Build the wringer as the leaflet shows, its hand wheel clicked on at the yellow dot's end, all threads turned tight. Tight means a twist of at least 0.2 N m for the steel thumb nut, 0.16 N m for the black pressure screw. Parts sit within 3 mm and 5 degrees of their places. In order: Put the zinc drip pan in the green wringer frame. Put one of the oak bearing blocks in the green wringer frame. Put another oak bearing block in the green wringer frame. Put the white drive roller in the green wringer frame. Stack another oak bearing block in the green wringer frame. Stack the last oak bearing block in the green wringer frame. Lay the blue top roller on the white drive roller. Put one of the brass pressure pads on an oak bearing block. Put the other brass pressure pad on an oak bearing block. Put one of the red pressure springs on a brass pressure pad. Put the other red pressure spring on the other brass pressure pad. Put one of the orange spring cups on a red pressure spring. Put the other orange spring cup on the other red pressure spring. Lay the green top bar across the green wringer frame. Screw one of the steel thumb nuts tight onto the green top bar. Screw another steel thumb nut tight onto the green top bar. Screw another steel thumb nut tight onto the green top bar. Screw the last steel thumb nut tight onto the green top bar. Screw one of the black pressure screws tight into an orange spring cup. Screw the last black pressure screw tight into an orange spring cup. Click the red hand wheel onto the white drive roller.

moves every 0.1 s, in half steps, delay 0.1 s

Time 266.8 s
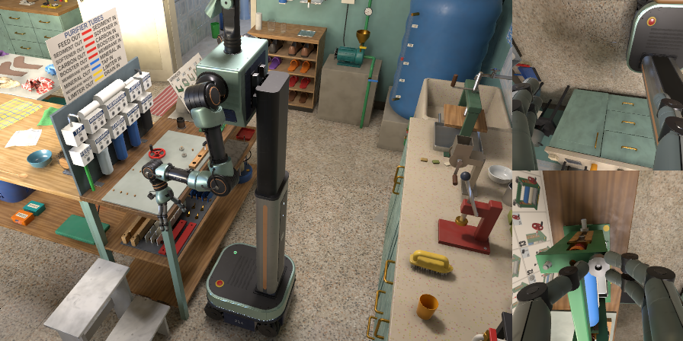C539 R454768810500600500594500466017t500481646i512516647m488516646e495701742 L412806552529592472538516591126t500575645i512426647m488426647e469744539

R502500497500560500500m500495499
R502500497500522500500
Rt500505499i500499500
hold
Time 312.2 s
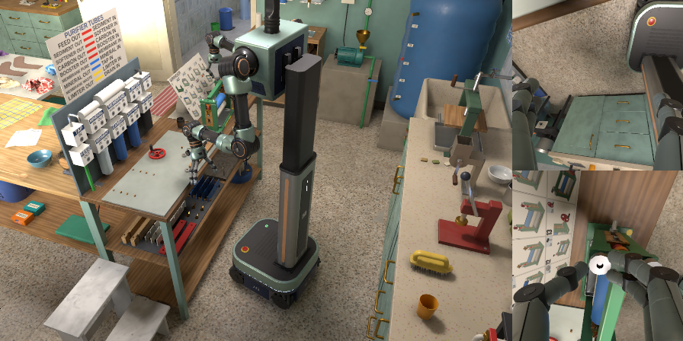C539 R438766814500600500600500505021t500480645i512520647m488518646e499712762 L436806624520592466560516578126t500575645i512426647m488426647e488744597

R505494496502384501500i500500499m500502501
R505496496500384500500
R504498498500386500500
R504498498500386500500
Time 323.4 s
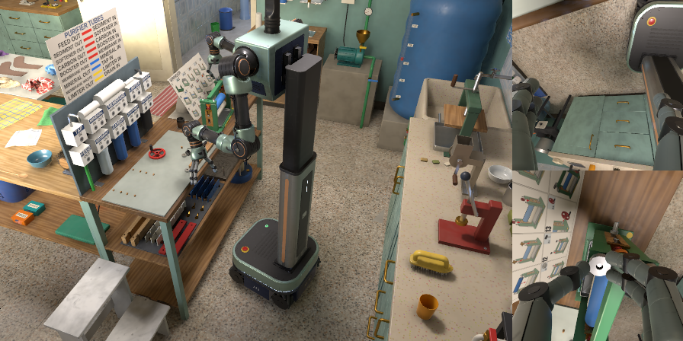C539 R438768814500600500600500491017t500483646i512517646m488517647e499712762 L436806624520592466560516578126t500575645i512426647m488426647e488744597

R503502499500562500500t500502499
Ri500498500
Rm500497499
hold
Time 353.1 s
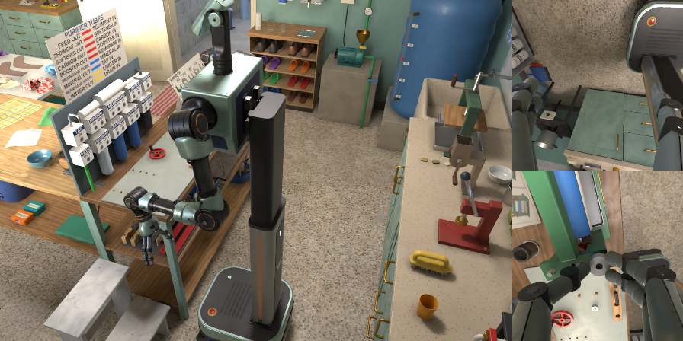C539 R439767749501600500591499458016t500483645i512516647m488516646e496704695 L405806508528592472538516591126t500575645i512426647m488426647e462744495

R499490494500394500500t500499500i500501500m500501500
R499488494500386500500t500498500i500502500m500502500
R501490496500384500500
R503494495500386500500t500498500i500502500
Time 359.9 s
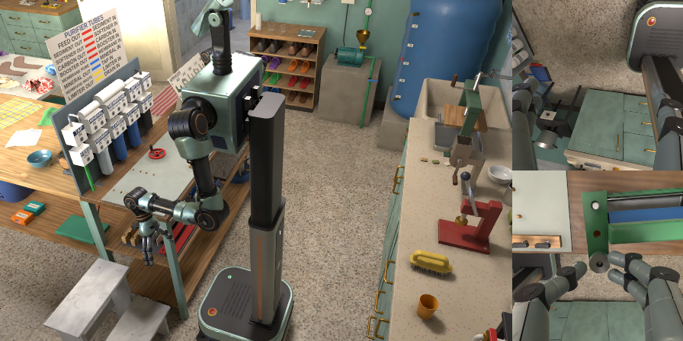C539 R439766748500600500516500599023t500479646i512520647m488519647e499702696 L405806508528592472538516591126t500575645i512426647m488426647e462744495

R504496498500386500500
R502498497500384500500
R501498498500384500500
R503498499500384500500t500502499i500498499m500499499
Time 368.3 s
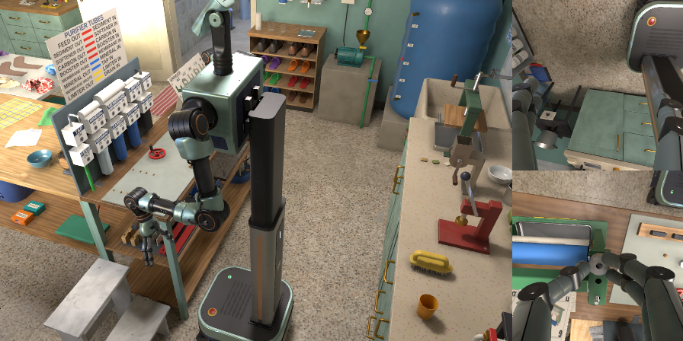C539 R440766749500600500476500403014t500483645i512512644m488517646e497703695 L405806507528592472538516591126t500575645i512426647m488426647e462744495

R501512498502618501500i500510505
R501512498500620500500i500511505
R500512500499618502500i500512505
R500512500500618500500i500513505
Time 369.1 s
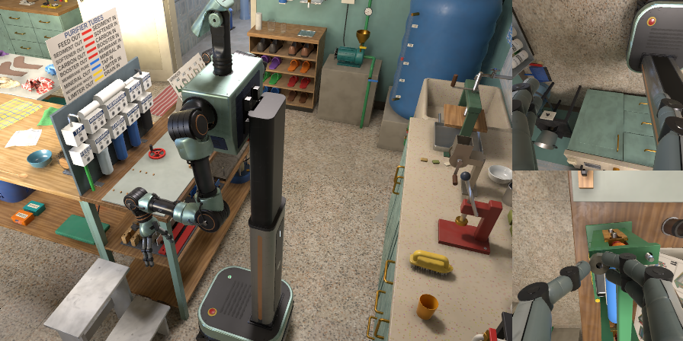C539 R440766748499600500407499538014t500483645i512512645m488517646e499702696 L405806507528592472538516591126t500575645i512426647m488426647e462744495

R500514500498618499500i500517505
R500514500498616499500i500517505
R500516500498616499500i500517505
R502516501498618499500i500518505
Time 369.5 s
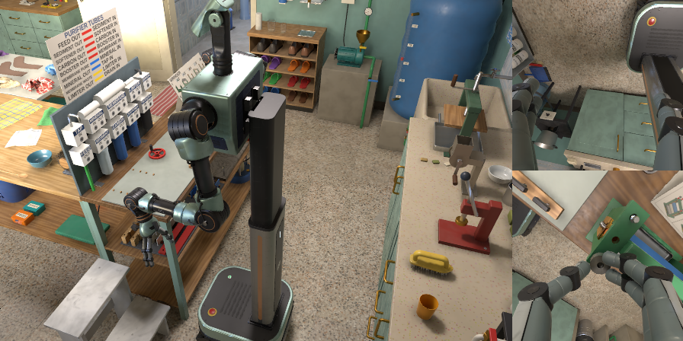C539 R439766748499600500467499595015t500483645i512514646m488517646e499702695 L405806507528592472538516591126t500575645i512426647m488426647e462744495

R502516501498618499500
R502516501498618499500i500518505m500499500
R503516502498618499500i500518505
R503516502496618499500i500518505
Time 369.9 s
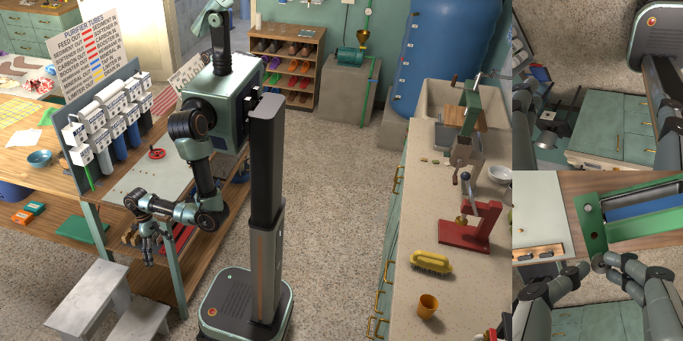C539 R438766748499600501550499587016t500483645i512515646m488517647e498703695 L405806507528592472538516591126t500575645i512426647m488426647e462744495

R503516502497620501500m500498500
R506516502497618501500i500518505
R507516500497616501500
R507516500497616501500m500497499
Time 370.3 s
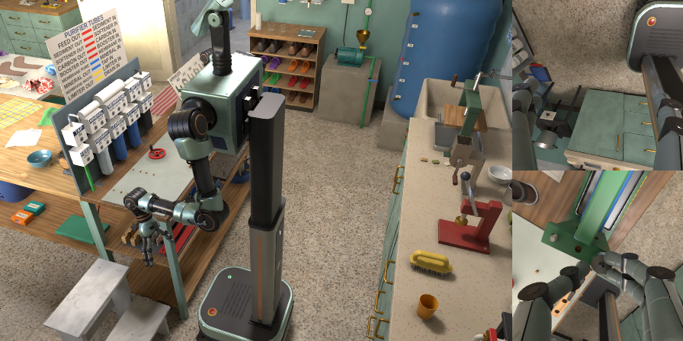C539 R438766749500600502598500519016t500483645i512515646m488517647e497703695 L405806507529592472538516591126t500575645i512426647m488426647e462744495

R507516497497594501500i500519505
R504516493497550501500i500520505
Ri500522505
Rm500496498
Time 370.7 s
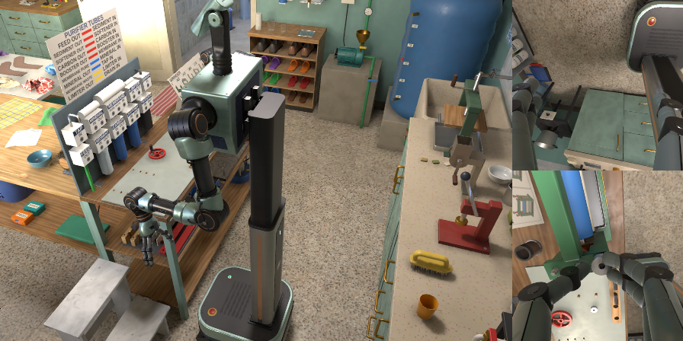C539 R438766750500600502591501459016t500483645i512513646m488518647e497703695 L405806508528592472538516591126t500575645i512426647m488426647e462744495

Ri500523505m500495498
R504512491497478501500t500495500i500530504m500501499
R504506491496434499500i500531504m500502499
R504502491496404499500i500532504
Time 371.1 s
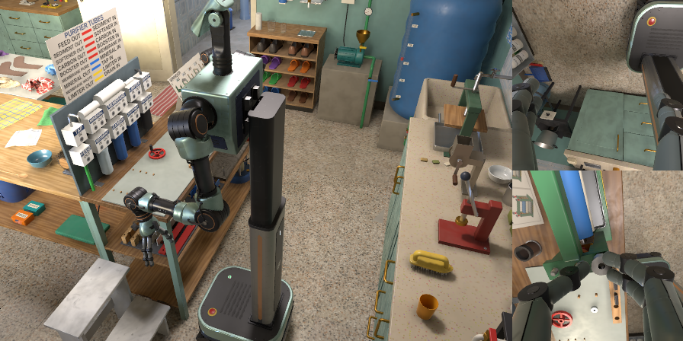C539 R438766750500600502593500464017t500482645i512514646m488518647e497703695 L405806507529592472538516591126t500575645i512426647m488426647e462744495

R503498495499394502500t500498500i500504500m500503500
R503494495502392501500i500485498
R502496494500394500500i500480497m500502501
R502496494500394500500
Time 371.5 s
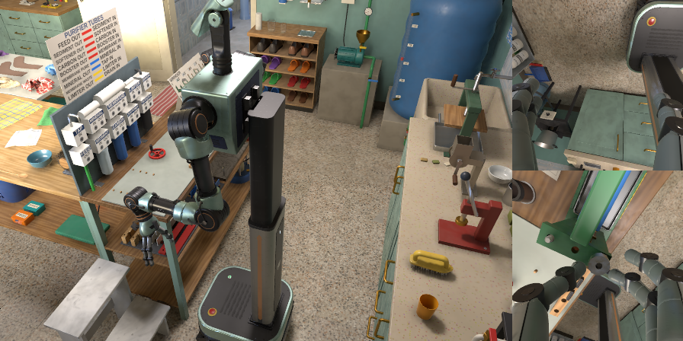C539 R439767749500600500592500538033t500478646i512536649m488520646e498703695 L405805508528592472538516591126t500575645i512426647m488426647e462744495

R503498495500392500500
R504502498500418500500
R501508498500458500500
R501510498i500499500
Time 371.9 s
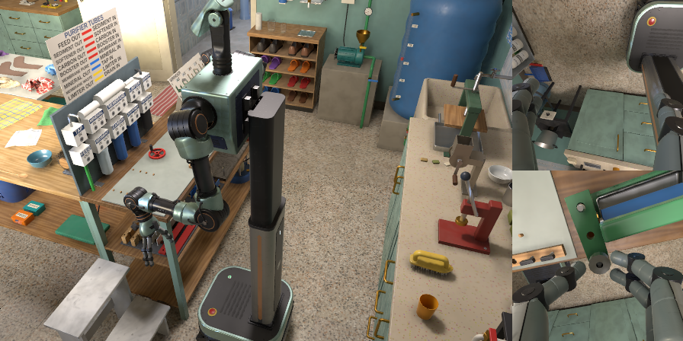C539 R439767748500600500543500590027t500478646i512522647m488522647e498703695 L405805508528592472538516591126t500575645i512426647m488426647e462744495

R502508497
Rt500505500i500494500m500495500
hold
Rt500505500i500494500m500495500
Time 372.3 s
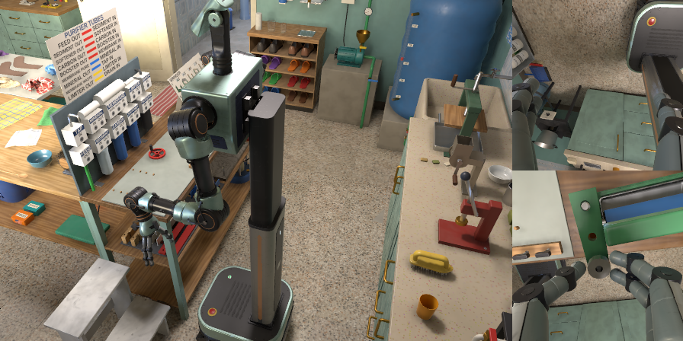C539 R439769748500600500539500592025t500478646i512521647m488521647e498704695 L405805508528592472538516591126t500575645i512426647m488426647e462744495

Rt500501500i500494500m500499500
Rt500512496i500491497m500491497
Rt500523489i500483492m500482492
Rt500524488i500483492m500482492
Rt500524488i500482492m500482492
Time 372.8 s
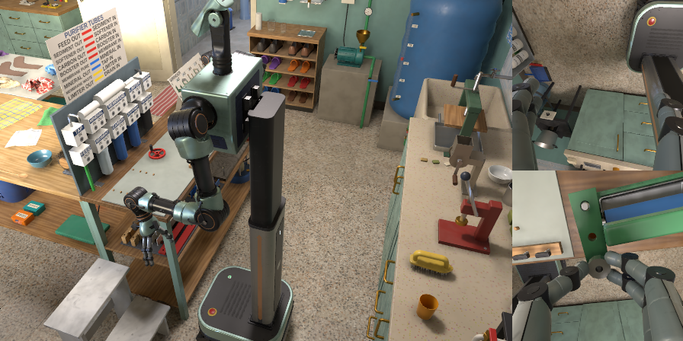C539 R439769748500600500539500592016t500483645i512516646m488517646e498704695 L405806508528592472538516591126t500575645i512426647m488426647e462744495

Rt500526486i500480491m500480491
Rt500528484i500478490m500477490
Rt500530483i500477489m500476489
hold
hold
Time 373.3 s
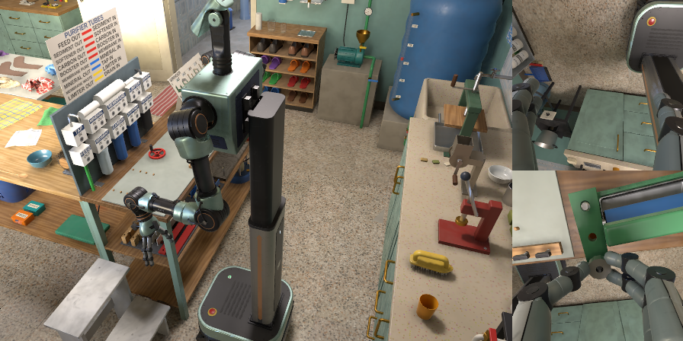C539 R439769748500600500539500592015t500484645i512516646m488517646e498704695 L405806508528592472538516591126t500575645i512426647m488426647e462744495

hold
hold
R501494498
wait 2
R501492498499514502500
R501492498499530502500
R499492497500538500500
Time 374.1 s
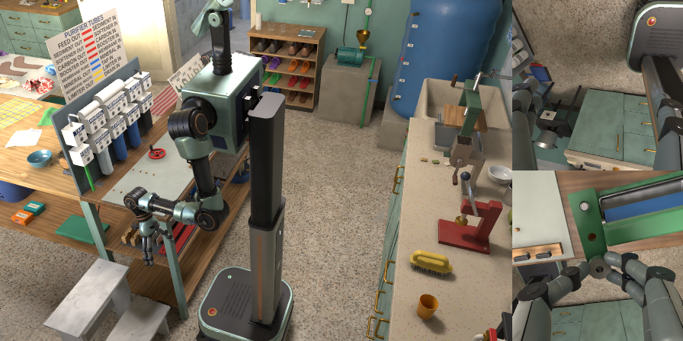C539 R439769748500600500543500590015t500484645i512515646m488517646e498704695 L405806508528592472538516591126t500575645i512426647m488426647e462744495

R499492497502540501500
R501492498502540501500
R502492497500538500500
R502492497500538500500
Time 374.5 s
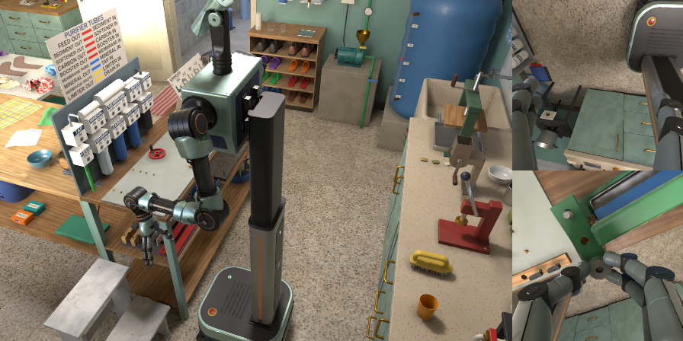C539 R439769749500600500567500574014t500484644i512514646m488517646e498704695 L405805508528592472538516591126t500575645i512426647m488426647e462744495

R502492497500540500500
R502492497500540500500
R502492497500538500500
R502492497500528500500
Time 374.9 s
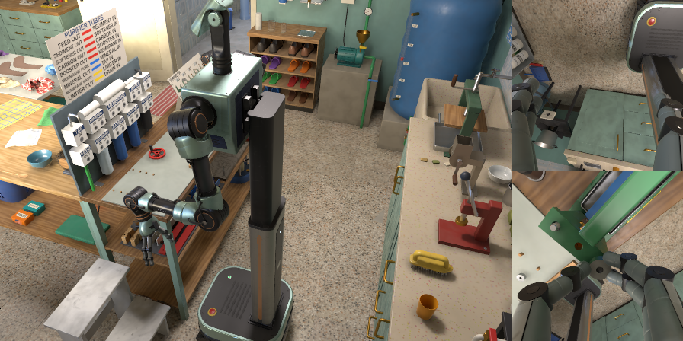C539 R438769749500600500586500552014t500484644i512514646m488517646e497704695 L405805508529592472538516591126t500575645i512426647m488426647e462744495

R501492496500520500500
R502492494500516500500
R503492495502514501500
R503492495502514501500
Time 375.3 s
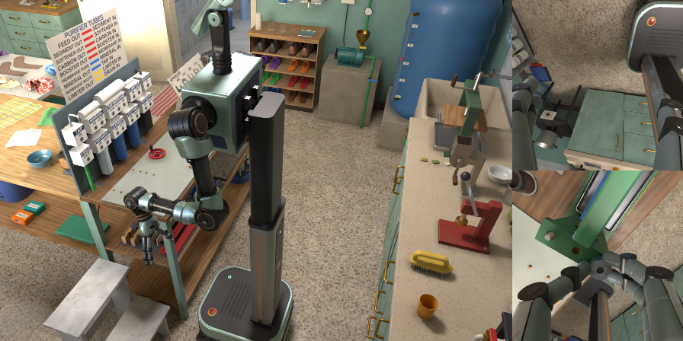C539 R438769749500600500593500538014t500484644i512514646m488517646e497704695 L405805508528592472538516591126t500575645i512426647m488426647e462744495

R502496494500496500500
hold
hold
Rt500528485m500475489
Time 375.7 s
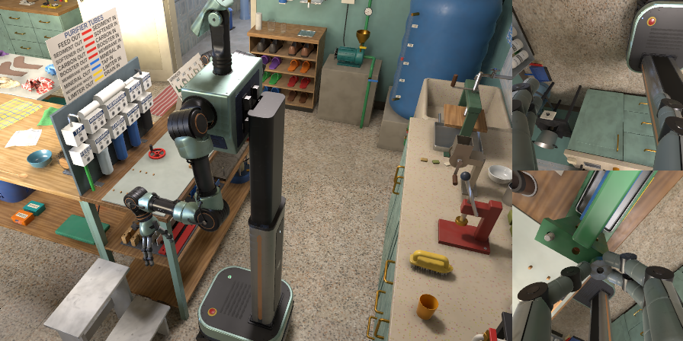C539 R438769749500600500593500538014t500485644i512514646m488517646e497704695 L405805508528592472538516591126t500575645i512426647m488426647e462743495

R503494495500502500500
Rt500519491i500486494m500483493
Rt500505498i500497499m500496499
Rt500499500i500501500m500501500
Rt500498500i500502500m500502500
R502496494t500498500i500503500m500502500
hold
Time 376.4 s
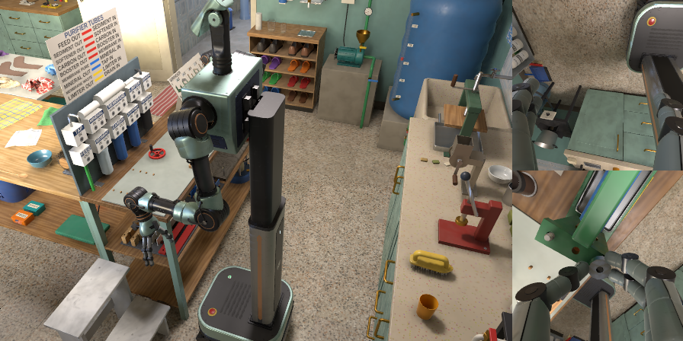C539 R438769749500600500593500537019t500482645i512516646m488520647e497704695 L405806508528592472538516591126t500575645i512426647m488426647e462744495

hold
Ri500500499
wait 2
R502476497500498500500t500495500i500506500m500504500
R499458494500488500500t500494500i500508500
R488454478502458501500t500494501i500508500m500504500
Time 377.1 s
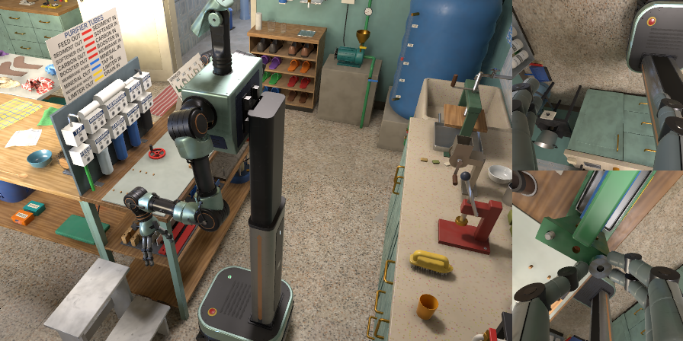C539 R438768749500600500593500537023t500480645i512519646m488521647e497704695 L405806508529592472538516591126t500575645i512426647m488426647e462744495

R475466455503428502500i500504501
R461494433502416501500t500498501i500501501
R451522419500412500500
R445540413500412500500t500499500i500499500
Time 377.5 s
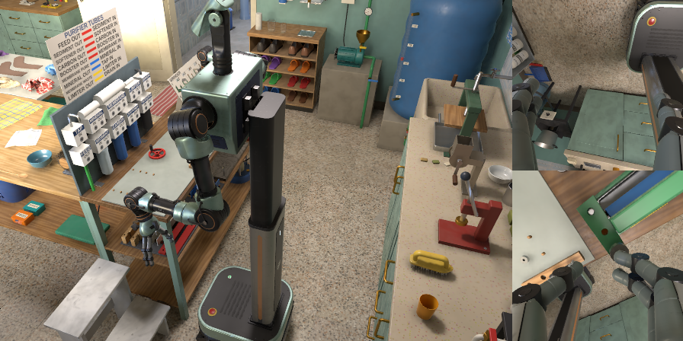C539 R433762741499600501567500574034t500474646i512526647m488525647e500702695 L405806508528592472538516591126t500575645i512426647m488426647e462744495

R445546413501414498500
R448552415499414497500
R451554419498416499500
R453558418498412499500
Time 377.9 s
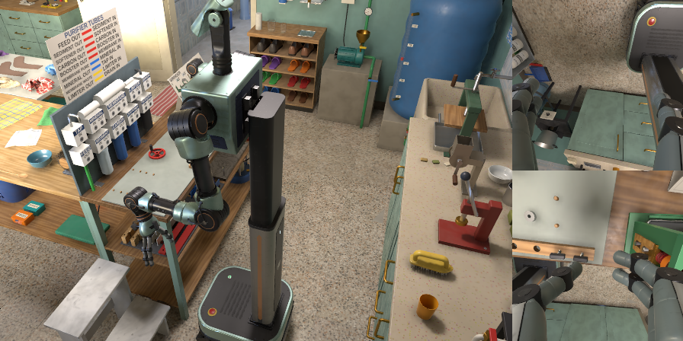C539 R421772723500600501508499600035t500474646i512526647m488525647e492717687 L405806508528592472538516591126t500575645i512426647m488426647e462744495

R457560421500408500500
R460562420500406500500
R462564420500406500500
R466566422500404500500
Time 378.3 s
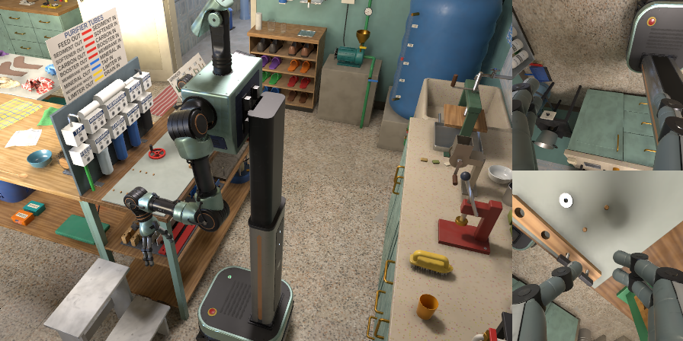C539 R411786706500600500443500582035t500474646i512526647m488525647e483731673 L405806508528592472538516591126t500575645i512426647m488426647e462744495

R469570424500404500500
R475566433499414502500
R482556447501428503500
R490540464502450501500
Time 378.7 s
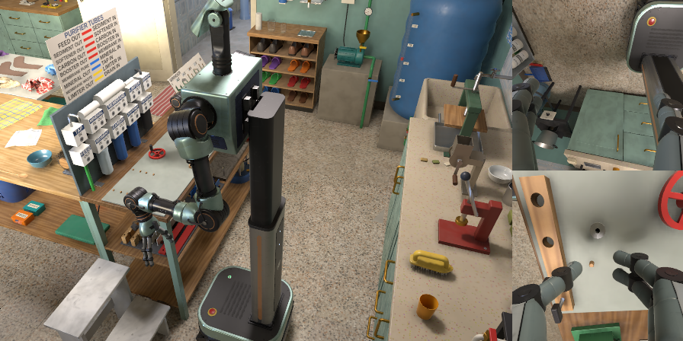C539 R404800690500600499404501528035t500474646i512526647m488525647e476739658 L405806507528592472538516591126t500575645i512426647m488426647e462744495

R494522479502470501500
R498506492
R501502496500496500500
hold
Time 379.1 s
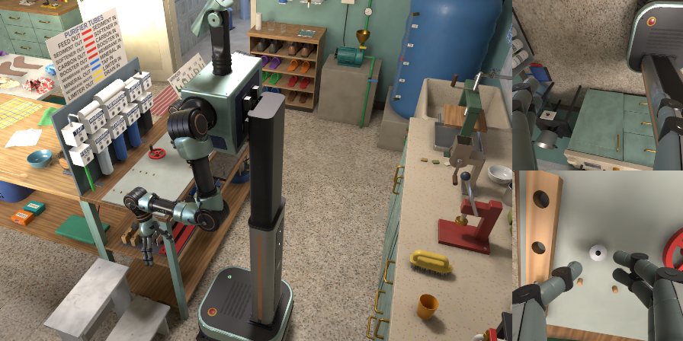C539 R402807685500600500400500503035t500474646i512526647m488525647e475741652 L405806507528592472538516591126t500575645i512426647m488426647e462744495

hold
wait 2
R502498501
hold
R502500501
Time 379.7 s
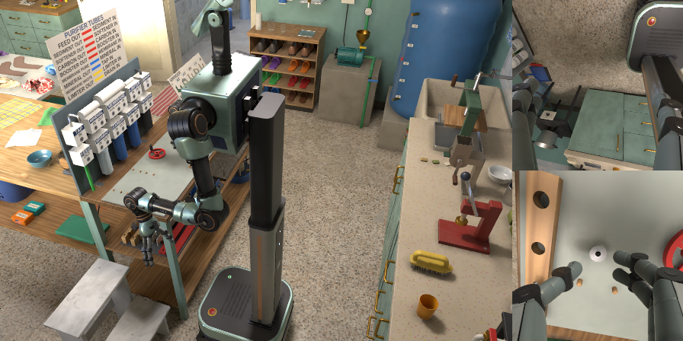C539 R402807685500600500400500502035t500474646i512526647m488525647e474741652 L405806507529592472538516591126t500575645i512426647m488426647e462744495

hold
hold
hold
R504514498
